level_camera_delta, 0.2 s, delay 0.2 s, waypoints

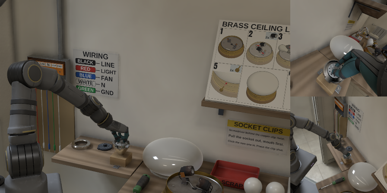R -72 701 1512, 6 92 38, 99 0 -17, 3, tips 13 29 104, 13 51 105, 6 37 55. Base. Camera 800, 1 32 95, 100 -3 0

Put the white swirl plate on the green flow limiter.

R500514500499498500497t500506498i501494498m500500500 B500500500
